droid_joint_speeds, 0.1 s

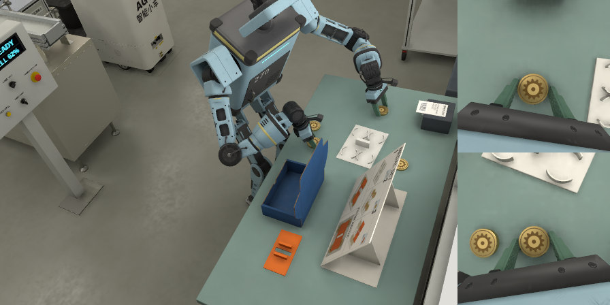R joints 59 30 -54 125 -138 92 19, 412 -72 15, 25 29 -92, 76 -65 0, 60. L joints 65 44 -48 109 -137 92 55, 526 266 15, 33 5 -94, 14 -99 0, 61. Torso joints 425. Base. Camera 1261 -1081 1423, -57 38 -73, 68 71 -16

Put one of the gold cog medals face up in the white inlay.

[-0.01, 0.00, -0.01, 0.02, -0.03, -0.01, 0.00, 0.82, 0.00, 0.00, -0.01, 0.03, -0.02, 0.02, 0.03, 0.81, 0.000, 0.000, 0.000, 0.00]
